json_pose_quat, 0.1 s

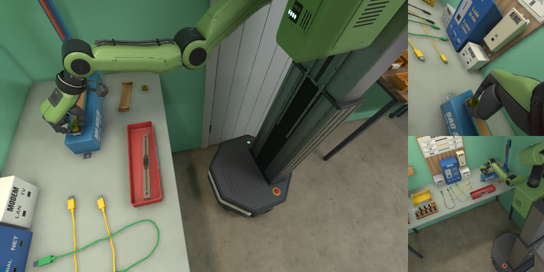R 733 -86 925, 8 -17 -98, 91 41 0, 12, tips 15 28 124, 15 65 126, 7 44 74, -10 40 66. Base. Camera 506 366 1419, -22 -50 -84, -94 35 4
{"arm": {"position": [0.733, -0.086, 0.925], "rotation": [0.078, 0.542, 0.835, -0.050], "gripper": 0.012, "thumb": [0.015, 0.028, 0.124], "index": [0.015, 0.065, 0.126], "middle": [0.007, 0.044, 0.074], "ring": [-0.010, 0.040, 0.066]}, "base": [0.000, 0.000, 0.000]}

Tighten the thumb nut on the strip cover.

{"arm": {"position": [0.733, -0.087, 0.925], "rotation": [0.030, 0.612, 0.790, -0.019], "gripper": 0.007, "thumb": [0.015, 0.032, 0.124], "index": [0.015, 0.063, 0.125], "ring": [-0.010, 0.041, 0.066]}}
